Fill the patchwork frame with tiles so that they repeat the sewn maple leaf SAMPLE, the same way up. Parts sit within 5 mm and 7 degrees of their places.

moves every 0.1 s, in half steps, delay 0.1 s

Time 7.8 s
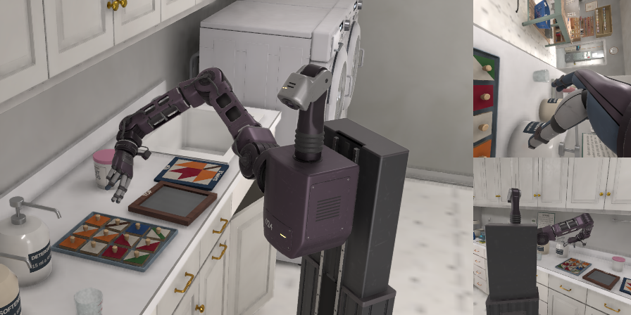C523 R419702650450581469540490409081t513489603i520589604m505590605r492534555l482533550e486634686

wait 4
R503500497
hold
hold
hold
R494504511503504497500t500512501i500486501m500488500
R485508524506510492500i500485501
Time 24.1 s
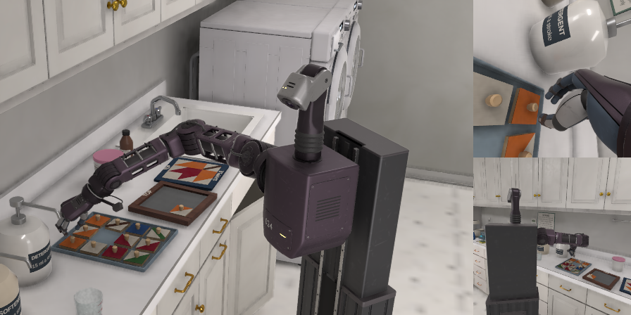C523 R388735655473591532424500435025t513520604i520558606m506558605r492534556l483533550e474672683

R504536498
R503532497t500505500i500494500m500495500
R503522497
Ri500494500m500495500
R503502500t500504500i500494500m500494500
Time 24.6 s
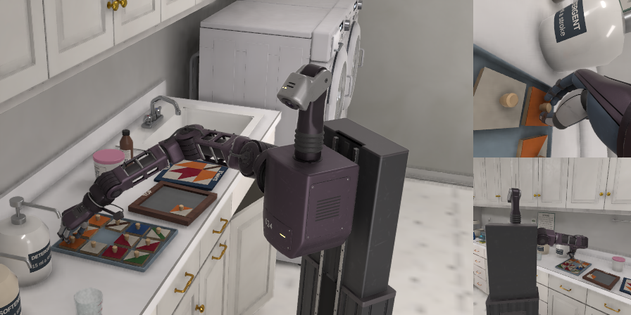C523 R388742655473591532424500435017t513524604i520553606m506554605r492534556l483533550e473676682

Rt500504500i500494500m500494500
Rt500504500i500494500m500494500
Rt500499500i500498499m500494500
Rt500503499i500497499m500498499
R501496498t501508497i499496498m499497498r500500498l500500499
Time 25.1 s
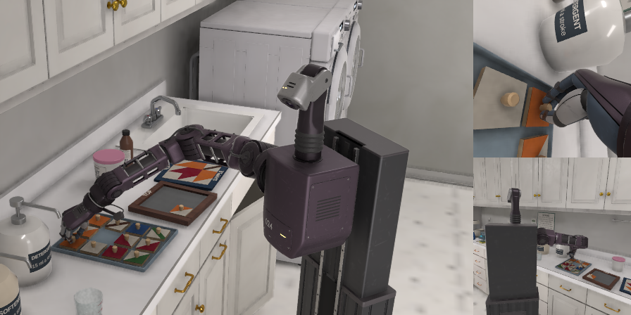C523 R388742655473591532424500435010t513525605i520548606m506547606r492534556l483533550e473676682

R501480498t501510498m499499498l500500498
R504460501t500507498i499497499r500500497
R518444509l500500498
R535440523i499496499r500500498l500500498
R560454544500502500500m500497499r499500498
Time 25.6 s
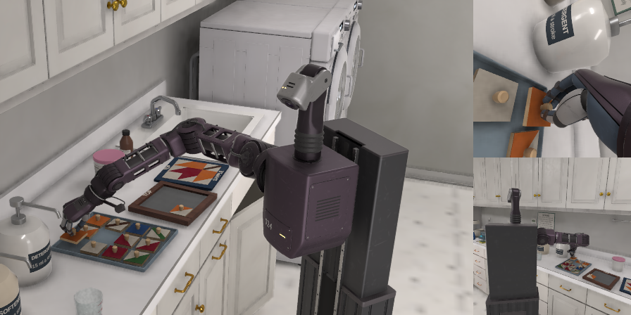C523 R390735656473591532424500435009t512527604i520548606m505548605r492534553l482533547e474671684

R577472560l500501499
R589488567t501507499r500501498l500501499
R594496571t501508498i499495498l500501499
R596500572l500501498
R594500571498502499500r500501498
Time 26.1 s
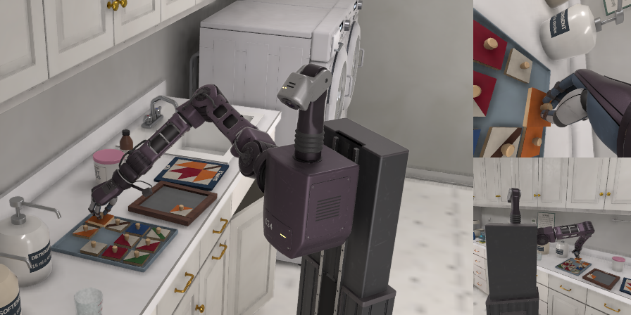C523 R409730671473591533423500436008t512527604i520548606m505548605r492534550l482534545e484648689

R594500571
R595502570
R597502571
R594502571
R591500572501502498500
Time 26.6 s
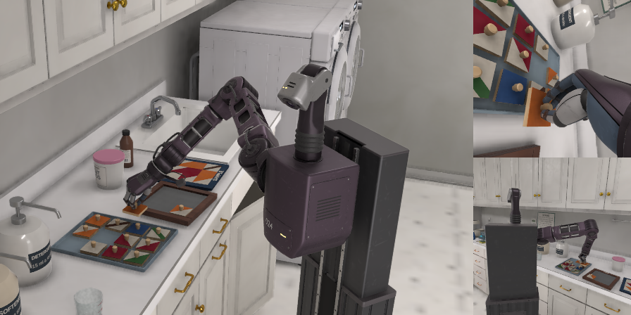C523 R431730689473591532423499436008t512527604i520548606m505548605r492535548l482535544e505643695

R590500570
R591500572
R591500572
R591500572500502500500
R587502568
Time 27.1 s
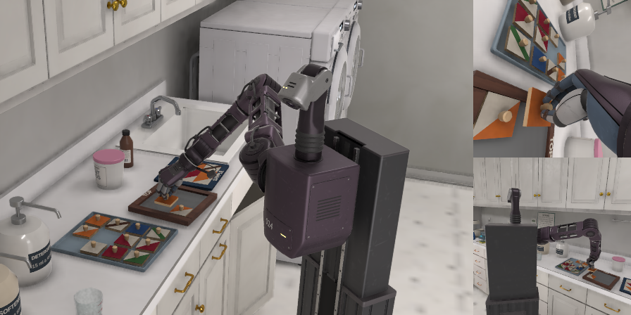C523 R453730707473591533422500437008t512527604i520548606m505548605r492535548l482535544e523641696

R576512559
R560522546
R539530529
R518530512
R504520501
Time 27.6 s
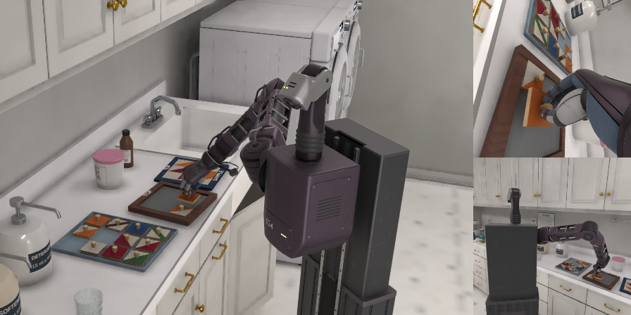C523 R468735719473591532422499438008t512527604i520548606m505548605r492535548l482535544e532643696

hold
hold
R500498497
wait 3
R497498497
hold
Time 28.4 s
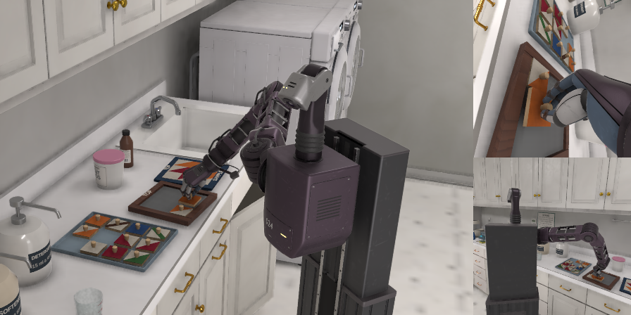C523 R469737719474591533422500438008t512527604i520548606m505548605r492535548l482535544e533645696

hold
hold
R498502499494502495500
R496506499488504493500
R496510499488504493500
R497512497495502496500
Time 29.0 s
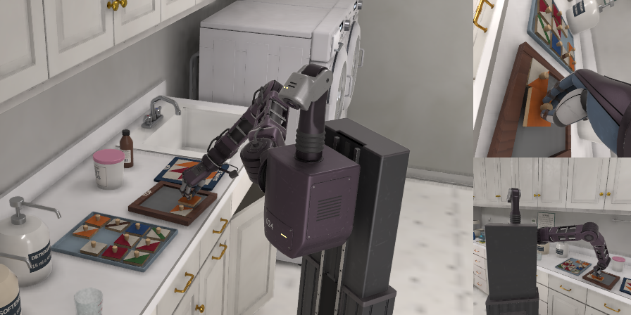C523 R468737719476593529421499439008t512527604i520548606m505548605r492535548l482535544e530645697

R501512496
R502510494
R501506493
R499502492
hold
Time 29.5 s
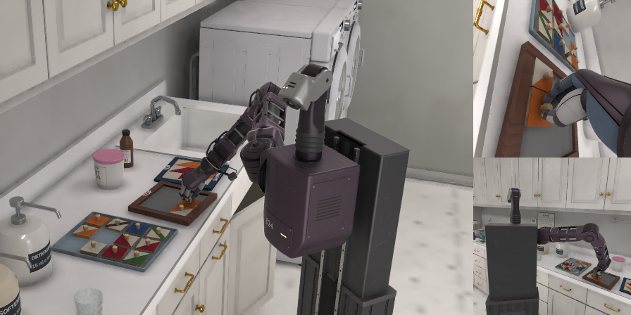C523 R468740719478594528420499439008t512527604i520548606m505548605r492535548l482535544e528647697

R501500496t501506499i499496499
Rt500502500i500499500m500499500
R500500497498500499500t500499500i500501500m500501500
R500498497t500497500i500503500m500503500
R500496497t500495500i500505500m500505500
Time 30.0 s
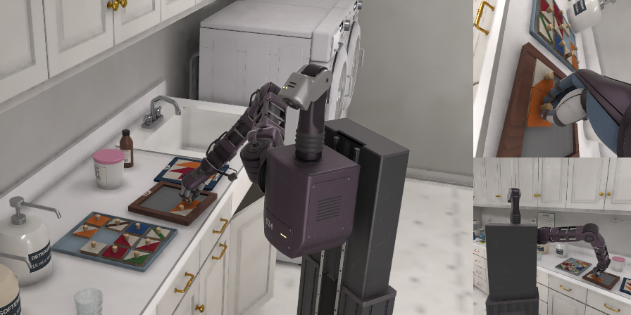C523 R468740718478594527420499439010t512527605i520549606m505549606r492535548l482535544e528647697

R500490497t500492500i500509500m500510500r500500502l500499502
R498484496t500496500m500508500l500498503
R495470493500496500500m500504500r500499505l500499502
R490456484502490501500i500501500l501499503
R475454464502478501500r500499504l501499502
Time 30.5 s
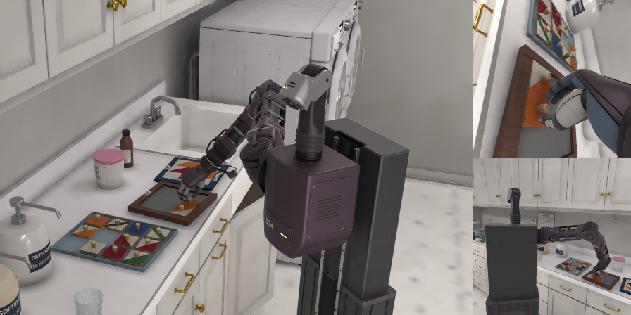C523 R468737718478594527421499439025t512520605i520558606m505558606r492535551l482533546e528644697

R460464442502466501500l501499502
R447478426502458501500
R442490419502456501500r500500501l500500501
R440498418502456501500
R439500417502456501500
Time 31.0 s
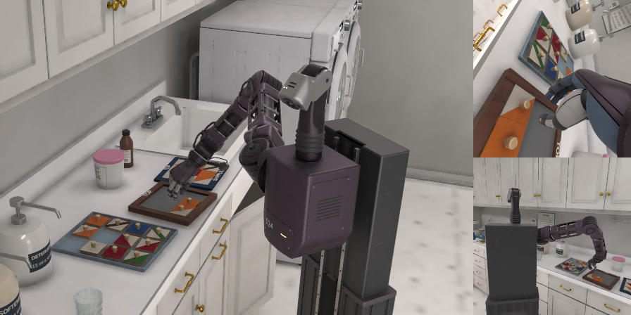C523 R459730705471593521440500420025t512521605i520558606m505558606r492534555l482532549e521638695

R440500418500458503500l500501501
R442500417500456503500
R442500419500456503500
R440498418500456503500
R439500420500458503500
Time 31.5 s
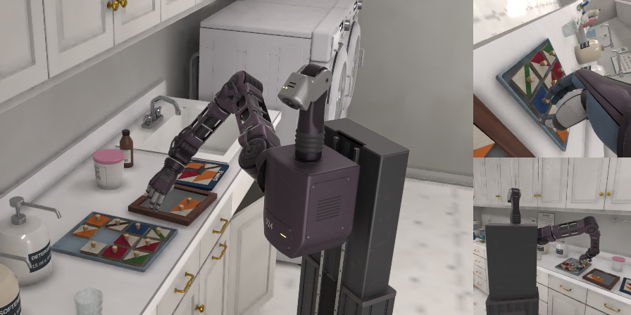C523 R444730685464593510473500404025t512521605i520558606m505558606r492534555l482533550e506639694

R440500418500458503500
R442506419500458503500
R447512426500460503500
R459522443500468503500
R473528463502478501500
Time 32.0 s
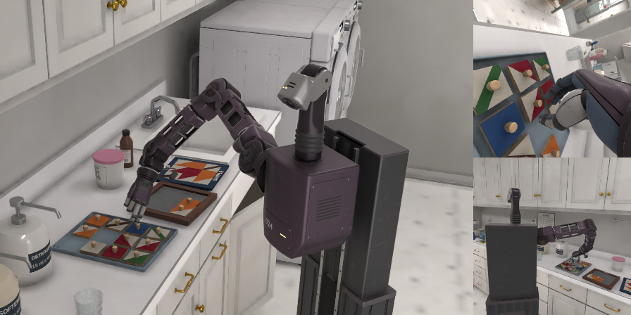C523 R430731666461592497508500400025t512521605i520558606m505558606r492534555l482533550e491645691

R488520480
R495510491500496500500
R500500497
hold
hold
